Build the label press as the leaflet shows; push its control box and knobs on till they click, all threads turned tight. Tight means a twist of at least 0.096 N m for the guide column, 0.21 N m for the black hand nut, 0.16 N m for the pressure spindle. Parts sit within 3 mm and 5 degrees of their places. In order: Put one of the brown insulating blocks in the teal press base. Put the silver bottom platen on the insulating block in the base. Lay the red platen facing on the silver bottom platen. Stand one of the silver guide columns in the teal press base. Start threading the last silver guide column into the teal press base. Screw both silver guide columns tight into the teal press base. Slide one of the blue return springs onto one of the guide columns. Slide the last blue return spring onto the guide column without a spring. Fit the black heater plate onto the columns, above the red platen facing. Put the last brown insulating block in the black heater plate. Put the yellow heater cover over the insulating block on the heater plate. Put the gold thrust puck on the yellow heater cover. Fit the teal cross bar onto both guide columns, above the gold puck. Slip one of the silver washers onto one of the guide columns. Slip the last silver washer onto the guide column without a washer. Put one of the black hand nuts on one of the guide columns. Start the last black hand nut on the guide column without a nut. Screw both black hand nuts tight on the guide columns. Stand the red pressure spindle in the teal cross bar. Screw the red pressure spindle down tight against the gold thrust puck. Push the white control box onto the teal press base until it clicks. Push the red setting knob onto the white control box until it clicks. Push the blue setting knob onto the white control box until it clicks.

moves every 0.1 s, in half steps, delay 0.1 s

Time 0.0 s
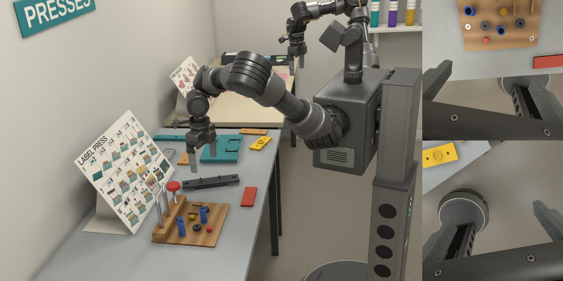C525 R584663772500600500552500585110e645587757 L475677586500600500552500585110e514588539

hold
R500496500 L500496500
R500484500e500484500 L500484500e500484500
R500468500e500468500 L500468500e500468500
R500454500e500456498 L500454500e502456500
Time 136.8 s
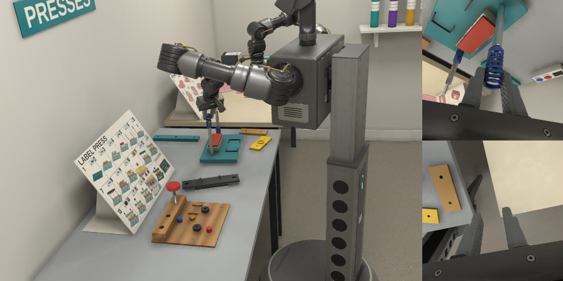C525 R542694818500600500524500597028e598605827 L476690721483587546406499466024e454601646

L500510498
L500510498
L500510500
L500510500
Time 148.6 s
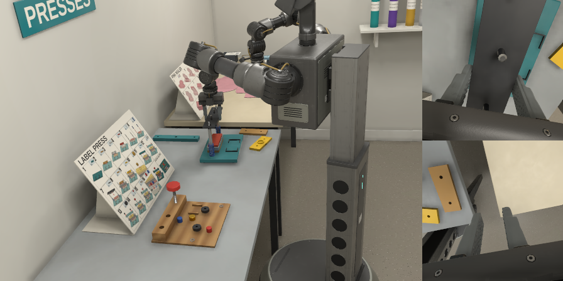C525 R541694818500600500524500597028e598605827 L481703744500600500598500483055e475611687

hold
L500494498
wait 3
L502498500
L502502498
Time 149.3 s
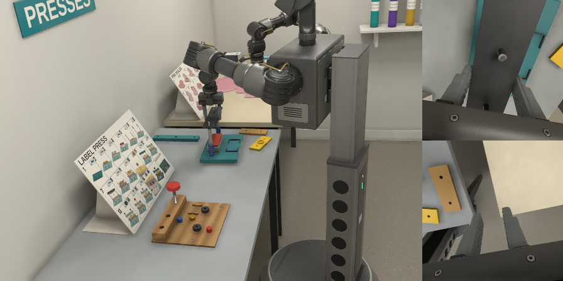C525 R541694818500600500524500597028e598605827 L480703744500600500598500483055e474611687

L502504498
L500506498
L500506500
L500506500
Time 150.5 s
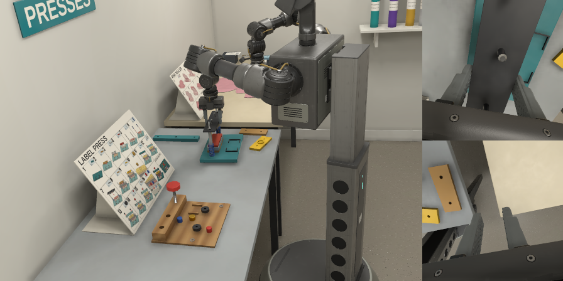C525 R541694818500600500524500597028e598605827 L481708744500600500598500483055e474614687

L502504500
L502516500
L502532500
L500542500e500526504
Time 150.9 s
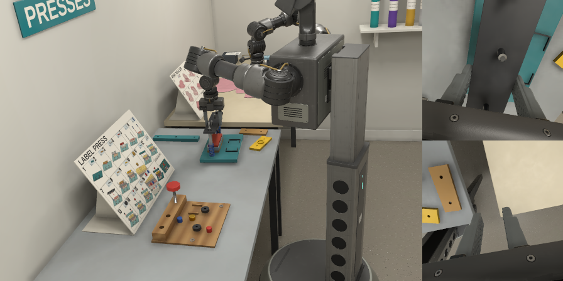C525 R541694818500600500524500597028e598605827 L481711744500600500599500483055e474616688

L500548500e505530508
L502544500e503526506
L502534500
L502522500
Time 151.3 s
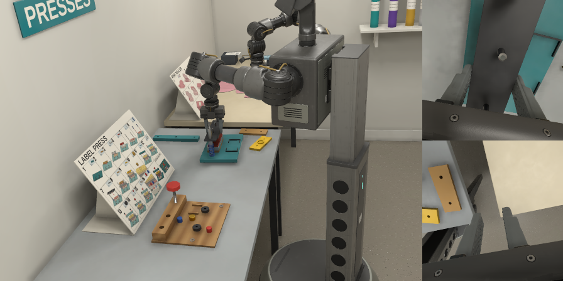C525 R541694818500600500524500597028e598605827 L481720744500600500598500483055e475622689

L502516500
L502510500
L500504500
L500500500500500500500
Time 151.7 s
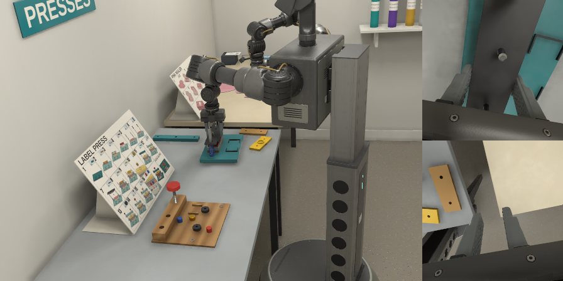C525 R541694818500600500524500597028e598605826 L481724744500600501599500483055e475625689

hold
hold
L500496500500500500500
hold
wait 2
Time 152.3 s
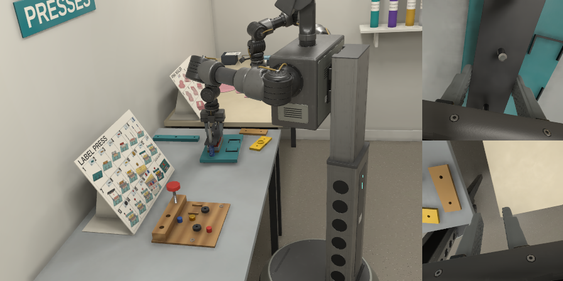C525 R542694818500600500524500597028e598605826 L481724744500600501599500483055e475625689

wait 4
R500500500500500500540 L500500500500500500512
R500500500500500500540
R500500498500500500540
R500500500500500500527
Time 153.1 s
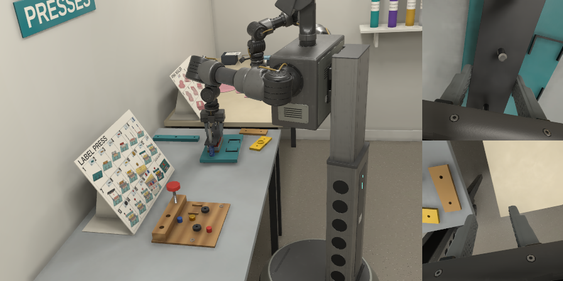C525 R541694818500600500524500597045e598605826 L481724744500600502598500483056e474625689

L502500498
hold
R500500496 L500496498
R499506490 L500486498498500500500
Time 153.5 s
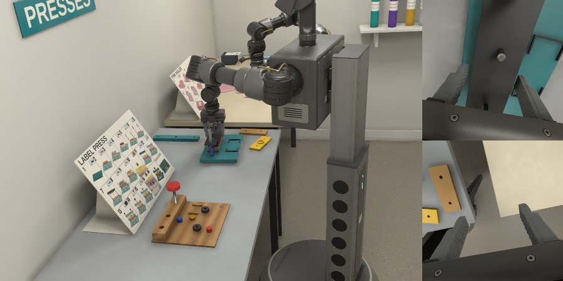C525 R542694818500600500524500597072e598605826 L481724744500600501598500483067e475625689

R494518481 L500472500
R487534469500502500500 L500452500
R482550452500504500500 L499436494
R477566436500504500500 L494428475
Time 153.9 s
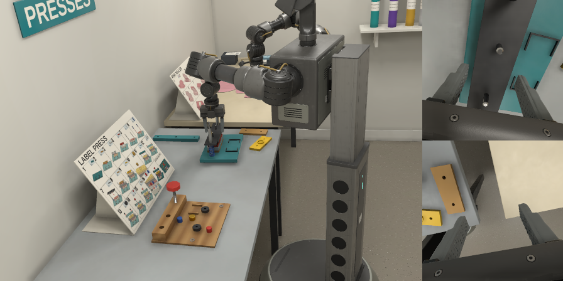C525 R540699813500600500525500597072e595607827 L481717744500600501599500483067e474621689

R474576428500506500500 L484432448500504500500
R473582421e423540489 L475450414500506500500e448448423
R471580421500504502500 L470472387500508500500e440458405
R473580421500506500500 L465482375498508500500
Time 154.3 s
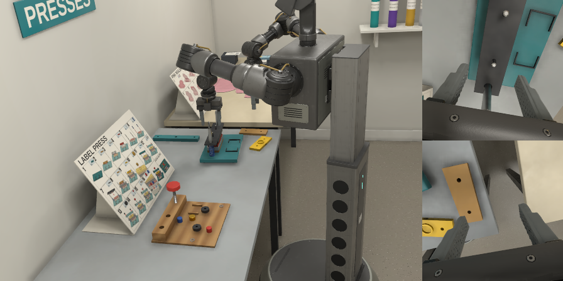C525 R534715798500600500528500596072e582614825 L477705731499600501598501480067e467610678

R474576430500506500500e431570480 L465482375498508500500
R482570450e455572486 L467484375498508500500
R490560471 L468484377500510500500
R497544488 L468482377500510498500
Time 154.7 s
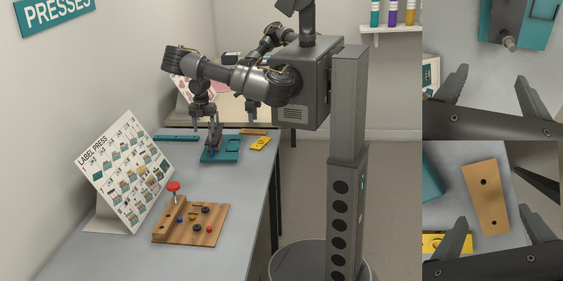C525 R530731785501600500531500595072e567627821 L470701705499600501597501474067e456605655

R500530496 L467484375498508498500e479482376
R500514500 L465482373498508500500e489480375
L466482377498508500500e497486373
L468484377498508500500e503492368
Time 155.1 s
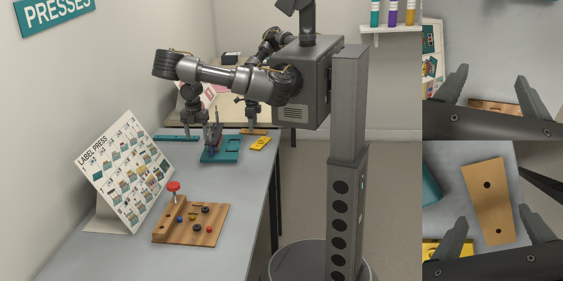C525 R529736784500600500531500595072e565633820 L463697679500600501595501468067e451601628

L468484377498508500500e513496369
L466482379500510500500e523500368
L464484377500510500500e534506366
L458486380498508500500
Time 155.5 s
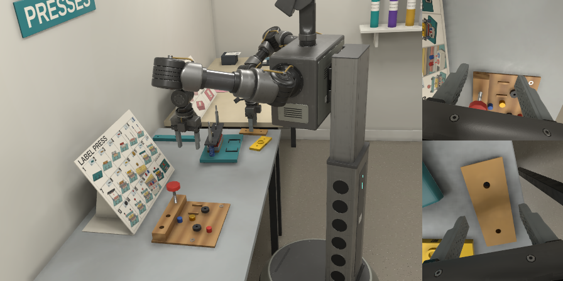C525 R529736785500600500531500595072e565633820 L457694656500600501593501462067e454600600

L450486383498508500500
L435488388498508500500
L427492397498508502500
L427496413498508502500e526512452
